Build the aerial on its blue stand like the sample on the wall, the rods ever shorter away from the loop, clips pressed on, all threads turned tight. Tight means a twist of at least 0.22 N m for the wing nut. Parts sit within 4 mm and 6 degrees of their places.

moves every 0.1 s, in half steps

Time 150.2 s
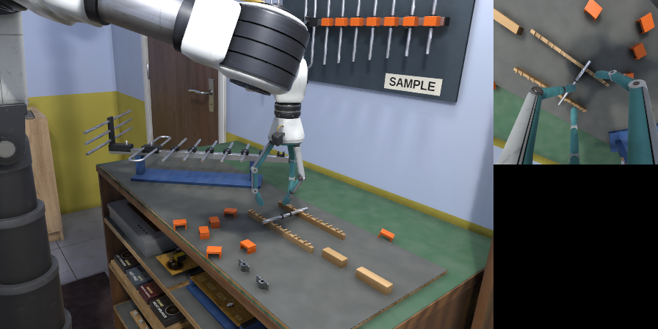C518 R525596471500600500437500577063t500494700i549523700m452523700e504505385

R504530451500518500500
R500518478
hold
R497502499
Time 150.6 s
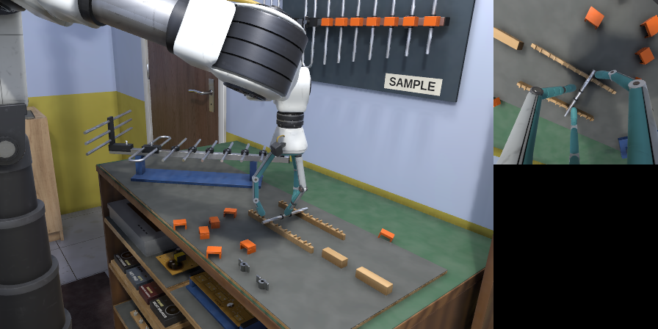C518 R525599466500600500441500581063t500494700i549523700m452523700e503505380

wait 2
Rt500510496i505508499m494509499
hold
Rm495507500
Rt500504498m498502500
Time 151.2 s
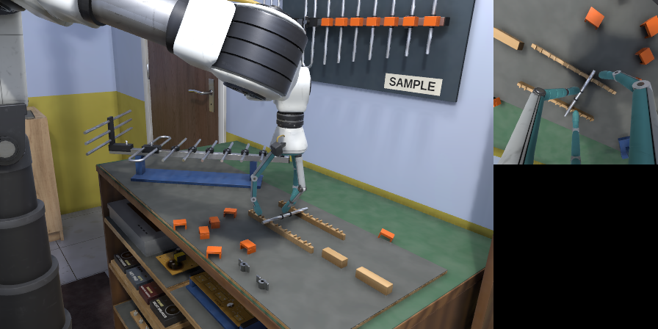C518 R525599466500600500441500581071t500503696i553530699m447531699e503505380

hold
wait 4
R496516500
R495532498
R495540498
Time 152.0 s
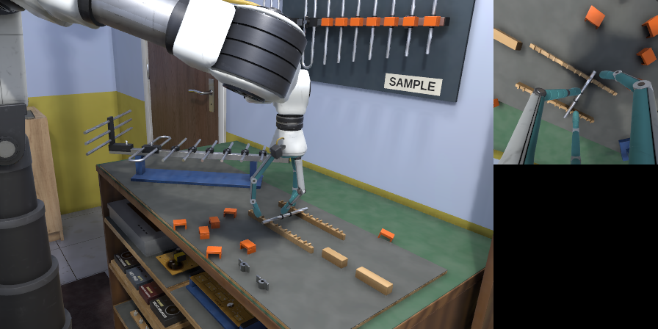C518 R525601466500600500441500581074t500506694i554531699m446531699e503506380

R496534500
R496522500
hold
hold
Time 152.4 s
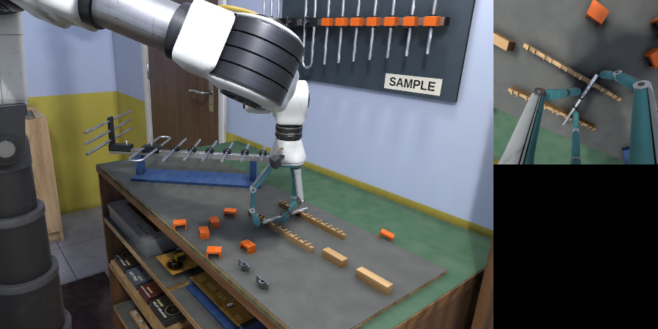C518 R525605466500600500441500581074t500506694i554531699m446531699e502508380

hold
Rt500509495i491495500m509495500
hold
Rt500509495m508495500
Rt500509495i494496501m506495500
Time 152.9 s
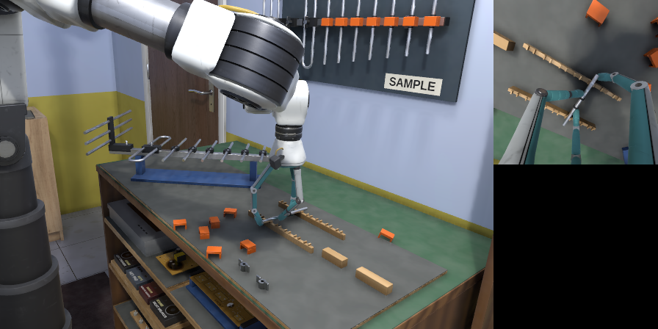C518 R525606466500600500441500581069t500512691i547528699m453529699e502508380

Ri494495501m508493500
Ri495494501m507492500
Ri494491500m507491500
Ri496490499m504490499
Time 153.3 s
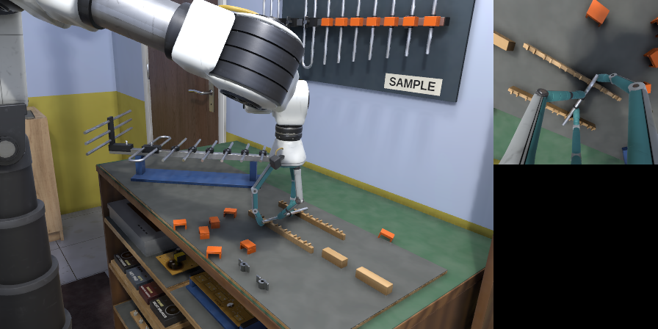C518 R525606466500600500441500581067t500515689i544528700m456527700e502508380

Ri498491499m503490499
hold
hold
R499478503
